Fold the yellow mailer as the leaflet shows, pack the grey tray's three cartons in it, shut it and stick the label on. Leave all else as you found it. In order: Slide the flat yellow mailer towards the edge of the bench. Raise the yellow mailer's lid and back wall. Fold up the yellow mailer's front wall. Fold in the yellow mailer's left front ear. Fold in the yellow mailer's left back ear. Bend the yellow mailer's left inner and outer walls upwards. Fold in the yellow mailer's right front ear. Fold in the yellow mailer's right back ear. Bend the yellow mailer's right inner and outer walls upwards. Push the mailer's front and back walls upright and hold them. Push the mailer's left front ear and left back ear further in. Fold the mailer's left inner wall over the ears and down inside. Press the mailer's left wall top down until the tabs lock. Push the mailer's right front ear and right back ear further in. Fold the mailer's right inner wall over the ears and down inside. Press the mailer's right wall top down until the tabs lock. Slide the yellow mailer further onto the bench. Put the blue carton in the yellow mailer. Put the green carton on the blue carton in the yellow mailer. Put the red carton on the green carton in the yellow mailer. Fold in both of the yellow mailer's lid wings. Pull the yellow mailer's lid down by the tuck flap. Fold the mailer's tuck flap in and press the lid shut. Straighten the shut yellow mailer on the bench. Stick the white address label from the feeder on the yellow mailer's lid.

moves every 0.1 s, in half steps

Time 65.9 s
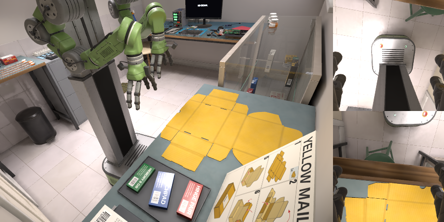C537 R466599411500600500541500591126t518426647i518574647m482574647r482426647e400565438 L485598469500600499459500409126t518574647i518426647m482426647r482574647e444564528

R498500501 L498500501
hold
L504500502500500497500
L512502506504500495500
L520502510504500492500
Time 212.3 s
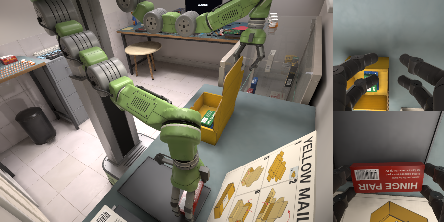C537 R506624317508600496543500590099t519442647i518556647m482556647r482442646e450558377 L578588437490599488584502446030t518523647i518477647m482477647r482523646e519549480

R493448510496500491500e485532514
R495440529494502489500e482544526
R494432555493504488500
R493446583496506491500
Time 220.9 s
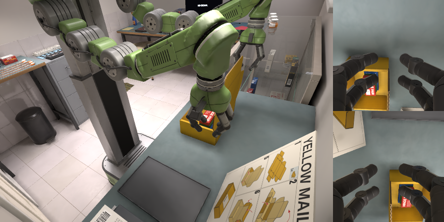C537 R523588346506599514414498551030t519477647i518523647m482523647r482477647e461550384 L578588437490599488584502446030t518523647i518477647m482477647r482523646e519549480

R508498524i500499500m500499500r500501500 L485498484500498500500t500498500i500502500m500502500r500498500
R522498546t500504499i500494498m500494498r500506498e507502510 L475500464t500496499i500505499m500505499r500496499e490492480
R527498558t500502500i500498500m500498500r500501500e511504514 L468500454500498500500t500498500i500502500m500502500r500499500e485488477
R525498556t500504499i500495499m500495499r500506499e509504516 L467498457t500497499i500504499m500505499r500496499e485488477
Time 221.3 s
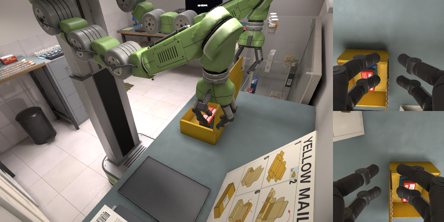C537 R528588355506599515414498551024t519480646i518520646m482520646r482480646e463550387 L574588429490599488585502447024t518520646i518480646m482480646r482521646e517548477

R520496550t500501501i500500501m500500501r500500501 L470498460t500494498i500509497m500509497r500491498
R517496542t500504500i500496500m500496500r500504500 L474498467t500496500i500504500m500504500r500497500
R508496524i500497501m500496501r500504501 L484496482t500497501i500503501m500503501r500498501
R500498510t500505500i500496500 Lt500498502i500501502m500501502r500499502
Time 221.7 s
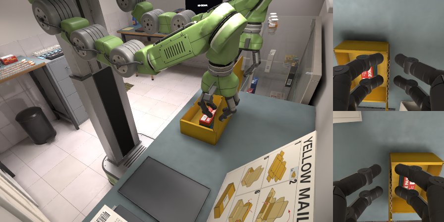C537 R532588361506599514414498551017t519483646i518516647m482516647r482484647e465551392 L570588423490599488585502447015t518516646i518485646m482485646r482516646e514547473

Rt500504500i500496500m500495500r500505500 Lt500496501i500503501m500503501r500497501
Rt500504500i500495500m500494500r500506500 L497498502t500495500i500505500m500505500r500496500
Rt500505500i500495500m500494500r500506500 Lt500494500i500505500m500505500r500495500
Ri500495500m500495500r500505500 Lt500494500i500505500m500505500r500495500
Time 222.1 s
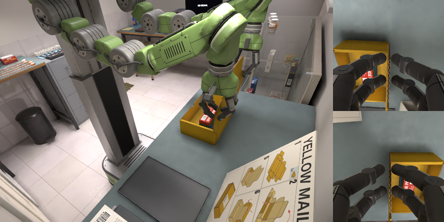C537 R532588362506599514414498551007t519489646i518512647m482511647r482490647e465551392 L570588423490599488585502447004t518510647i518490647m482490647r482512647e514547473

Rt500504500i500495500m500494500r500506500 Lt500494500i500505500m500505500r500495500
Rt500505500i500495500m500499499 Lt500495500i500505500m500505500r500495500
Ri500495500r500501500 Lt500500499i500501500m500502500r500495500
Ri500498499m500497499r500503499 Lt500496498i500505498m500504498r500497499
Rt500503498i500492496m500489496r500509496 Lt500491496i500511495m500511495r500491496
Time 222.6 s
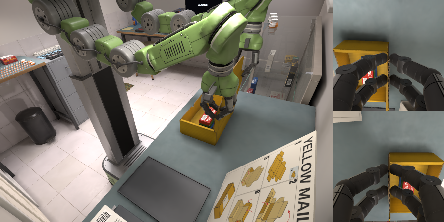C537 R532588362506599514414498551000t519493647i518509648m482510647r482492647e465551392 L570588423490599488585502447000t518508647i518491647m482492647r482508647e514547473

Rt500507496i500486493m500483494r500515493 Lt500487494i500517492m500516492r500485492
Rt500510494i500482491m500481491r500519490 Lt500487494i500518491m500517491r500484492
hold
Ri500484492
Rm500483492r500518491
hold
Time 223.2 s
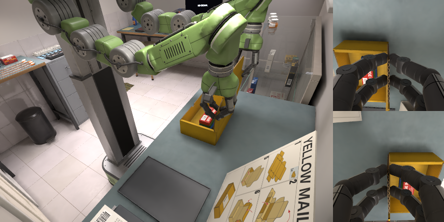C537 R532588362506599515414498551000t519493646i518507646m482507647r482494647e465551392 L570588423490599488585502447000t518506647i518493647m482494646r482507646e514547473

R492496503499504498500 L494498505499496498500
R483496511496522495500 L484498509496476495500
R472498519496544491500 L473498513494456492500
R467498526494556489500 L463498518493446490500
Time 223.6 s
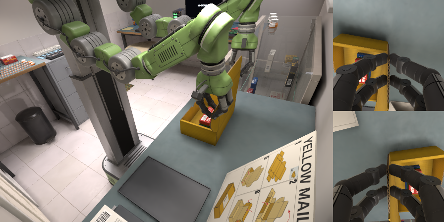C537 R529588363513599510427503568000t519493646i518507646m482507647r482494647e461557394 L567588424497599484594497466000t518506647i518493647m482493647r482507646e510552476

R466500528497558490500 L462500516491444492500
R472502529499558488500 L465502514491442494500
R476504528499558488500t500511495i500486493 L469504509491442494500
R481506527500558487500 L468506504489444496500
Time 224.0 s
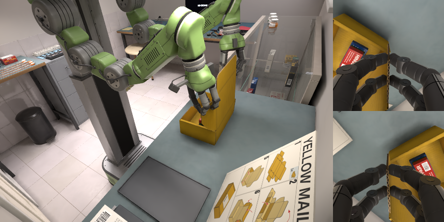C537 R523589369524597499463510592000t519492646i518506646m482507647r482494647e453568401 L560589427511597479599490508000t518506647i518493647m482493647r482507646e499562481

R482506529500556487500 L468506504486444495500
R486506531502556486500 L467506503486444495500
R487508533503556485500 L467508500486446495500
R490508530505556484500 L470508497485446497500
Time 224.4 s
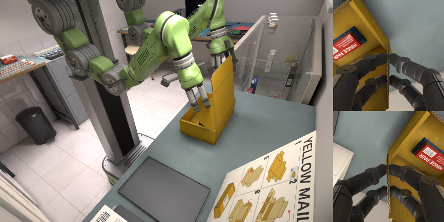C537 R521590374533594489505511599000t519492646i518506646m482507647r482493647e446577409 L554590427524594476587490548000t518506647i518493647m482493647r482507646e490570485

R493508530505556484500 L471508495482444496500
R495508529507556482500 L472508493480444497500
R497508530507556482500 L474510492480446497500
R499508528508554481500 L477508490480448500500
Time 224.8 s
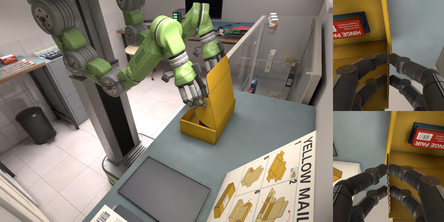C537 R520592379537590478546503589000t519492646i518506646m482507647r482493647e441583415 L549592425536590476561497579000t518506647i518493646m482493647r482507646e481575487

R501510527507550480500 L477510490479450499500
R491518524499534476500 L474518499477466487500
R480528523490514470500e467528520 L473528511476486475500e442566549
R475532519481500469500 L472532516480498470500
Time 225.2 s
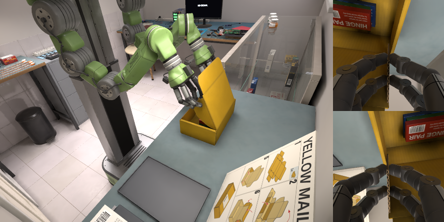C537 R518596384547582468563494578000t519493646i518506646m482507647r482493647e433590422 L544596426550581470544506590000t518506647i518493646m482493646r482507646e472583493

R477532515478496469500 L478532517484504469500
R480530510478492474500 L483530513487508470500
R484530509480492480500 L485528514489508473500
R488524507483492485500 L490522510491506479500
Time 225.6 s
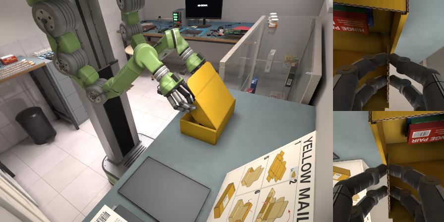C537 R514601386562566459559495581000t519493646i518506646m482507647r482493647e414600429 L541601428563567461548505587000t518506647i518493647m482493646r482507646e460593506

R492516503488494491500t500508496i500490495m500488494r500514493 L495516506496506485500
Rt500503499i500496499m500496498r500505498e461470512
Rt500499500i500501500m500501500r500499500e473466508
Ri500501500m500501500r500499500e478464507 L500502500499500498500
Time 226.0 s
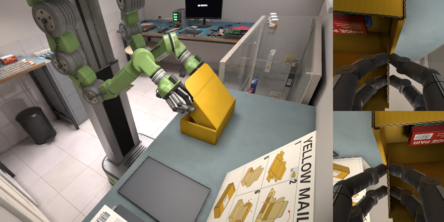C537 R513602386565563458557497582000t519491646i518508646m482508647r482492647e409602430 L541602429566563459550503586000t518506647i518493647m482493646r482507646e457595510

Rt500498500i500502500m500502500r500498500e478464507
Rt500498500i500502500m500502500r500498500e478464507
Rt500494500i500506500m500507500r500493500e478464507
Rt500492500i500507500m500507500r500491499e478464507
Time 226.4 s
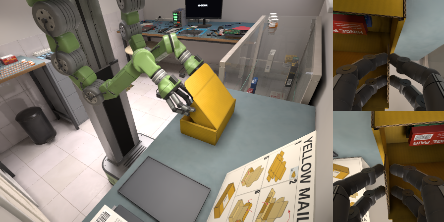C537 R513602386565563458557497582009t519486647i518511646m482512647r482487647e409602430 L541602429566563459550503586000t518506647i518493647m482493646r482507646e457595510

R498500501t500492500r500494499
Rt500496500i500504500e476466505
Rt500501500e476466505
Re476464505
Rt500503500r500501500e476464505
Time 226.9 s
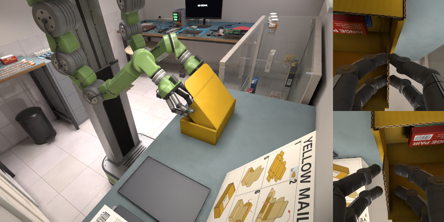C537 R513602386565563458557497582018t519482646i518516646m482516647r482483647e409602430 L541602429566563459550503586000t518506647i518493647m482493646r482507646e457595510

Re476464505
R497498502
R489490509
R480480513
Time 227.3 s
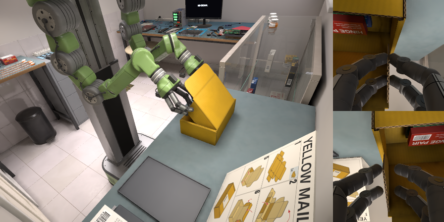C537 R512601387565563458557497582016t519484646i518516646m482516647r482484647e408602430 L541602429566563459550503586000t518506647i518493647m482493646r482507646e457595510

R474476515
R470476507t500497500i500503500m500503499r500497500
R457484467t500491500i500508500m500509499r500491500
R444490430498496501500t500486500i500514500m500514500r500486500
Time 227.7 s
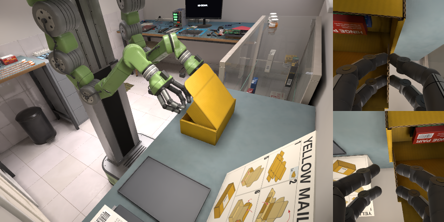C537 R504597384565563458557497582026t519478647i518520646m482521646r482479647e405602431 L541602429566563459550503586000t518506647i518493646m482493646r482507646e457595510

R446474433491482514500t500483500i500517500m500517500r500483500
R458450462482466532500t500483500i500519500m500518500r500482500
R477426493474452545500t500482500i500519500m500519500r500481500 Lr500484492
R490416513470442553500t500482500i500519500m500519500r500481500
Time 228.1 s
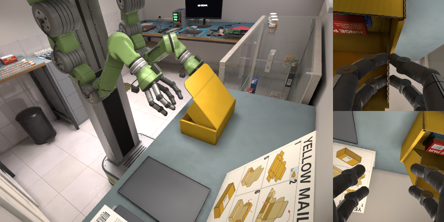C537 R497586377559573466530520593069t519457647i518542647m482542647r482458647e411598426 L541602429566563459550503586000t518506647i518493647m482493646r482507646e457595510

R501414522470436553500t500485500i500516500m500517500r500483500
R512422526472432549500
R538442534478424537500
R563464543488416524500m500502500
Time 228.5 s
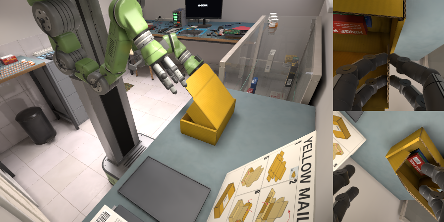C537 R502573384549585480471538588094t519445647i518555647m482555647r482445647e427581419 L541602429566563459550503586000t518506647i518493647m482493646r482507646e457595510

R577476544493412518500
R581478544495412516500
R584480547497414515500
R582482548497414515500 Lt500491496i500513494m500513494r500488494
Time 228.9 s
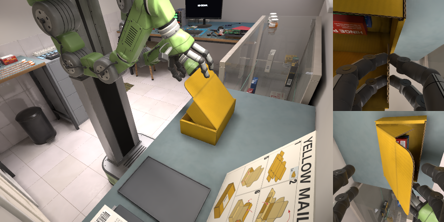C537 R519569394541591507420533550094t519445647i518555647m482556647r482444647e440567413 L541602429566563459550503586000t518506647i518493647m482493646r482507646e457595510

R572490545495420514500 Lt500497499i500504498m500504498r500496498
R554502541496434511500 Lt500501500i500499500m500499500r500501500
R523522533498460507500 Lt500501500i500499500m500499500r500501500
R495536524497486502500 Lt500502500i500498500m500498500r500502500
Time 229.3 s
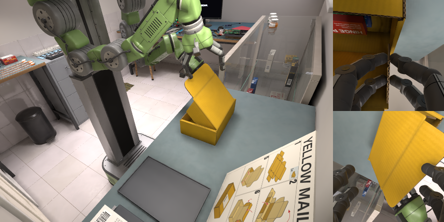C537 R528571401528594518404526513094t519445647i518555647m482556647r482444647e451555413 L541602429566563459550503586001t518509647i518491647m482491647r482509647e457595510

R487528513 Lt500502500i500498500m500498500r500502500
Ri500501500 L494496502t500506500i500495500m500494500r500506500
Ri500502500 L483482508t500508499i500493500m500493500r500508500
L472472516t500507498r500506500
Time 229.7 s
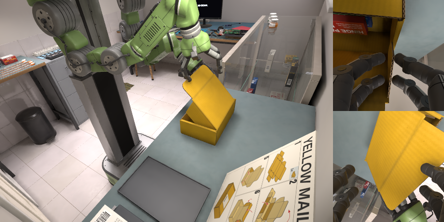C537 R527574402528594518404526513093t519445647i518554647m482556647r482444647e449558414 L539601430566563459550503586014t518516647i518486647m482486647r482515646e456595511

Ri500503500 L466466521r500503500
L469468526t501500500
Ri500503500 L503484543504500505500t500498501
Ri500503500 L540500562507502510500t500502501i500495500m500495500r500505500
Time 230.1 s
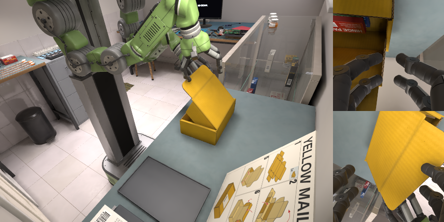C537 R527574402529594518404527513094t519445647i518554647m482556647r482444647e449558414 L537596438564565460551503586018t519517647i518484647m482484647r482516647e454594514

L558510559514510515500t500509500i500490500m500490500r500510500
Ri500503500 L556514543519520518500t500515500i500485500m500485500r500515500
L541512524526540518500t500517500i500482500m500482500r500518500
Ri500503500 L526510508528558514500t500517500i500482500m500482500r500518500
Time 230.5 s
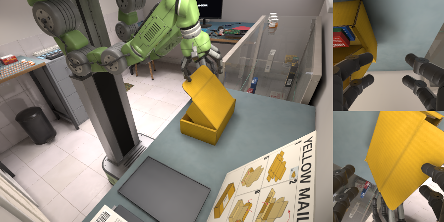C537 R527574402529594517404526513094t519445647i518555647m482556647r482444647e449558414 L547599445547578459568498573050t518534647i518467647m482467647r482533647e461591510

Ri500503499 L518510501530566513500i500487500m500487500r500513500
L516512498530568513500
L516512495530568513500
L518512494526562511500
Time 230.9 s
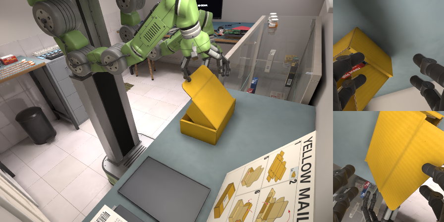C537 R527574402529594517404527513095t519445647i518555646m482556647r482444647e449559414 L550603445518590461595494530068t518542647i518458647m482458647r482542647e477583503

Ri500503500 L509506496518538507500
L500500500507514502500
L496498501
hold
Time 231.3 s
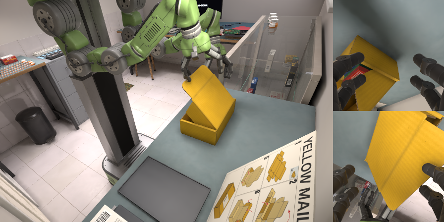C537 R527574402529594518404527513095t519445647i518556647m482556647r482444647e449558414 L551604445512592464598495519069t518542647i518458647m482458647r482542647e482580500

hold
hold
R500500497 L499500498
R499500496 L499500498
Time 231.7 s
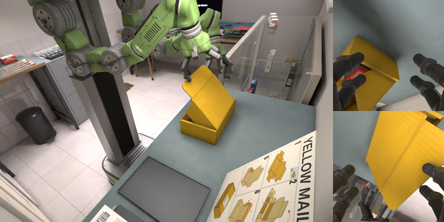C537 R527574402529594518404526513095t519445647i518556647m482556647r482444647e449558414 L551604444512592464598495519069t518542647i518458647m482458647r482542647e482580500

Ri500502500
hold
hold
Ri500501500 L505508486501530502500
L511518471501562504500
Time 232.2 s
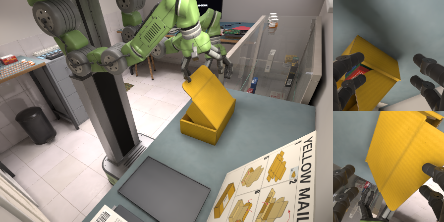C537 R527574402529594517404527513095t519445647i518556647m482556647r482444647e449559414 L551604443509593463599495511069t518542647i518458647m482458647r482542647e484579499

Ri500501499 L515522463502576506500
L512522463502576506500
L506522462501566504500
L500524464500554503500
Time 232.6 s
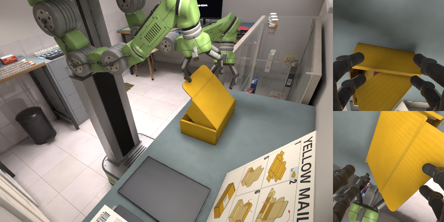C537 R527574402529594517404526513095t519445647i518556646m482556647r482444647e449559414 L554610435485593466591500458069t518542647i518458647m482458647r482542647e498573492

Ri500501500 L492526473500532500500
R494502505500498500500 L489528483
R482522516491496504500 L491530492
R469546532480494510500 L496526498
